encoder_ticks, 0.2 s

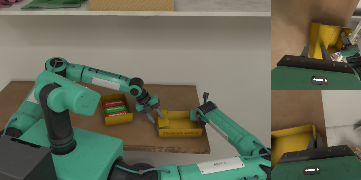R joints 95 63 -100 103 -107 44 27, 698 -321 26, 64 25 -73, 37 -93 0, 7. L joints 109 11 -106 92 104 -47 100, 587 -139 63, 17 -47 -86, 31 -81 50, 40. Torso joints 458. Base. Camera -427 -437 853, 80 32 -51, 37 -93 -2
3131,2760,915,3222,827,2554,2360,7,3284,2172,837,3096,3226,1510,3184,40,458,0,0,2048

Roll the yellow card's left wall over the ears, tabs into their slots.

3102,2770,909,3229,765,2494,2402,8,3264,2145,854,3036,3298,1445,3133,28,456,0,0,2048
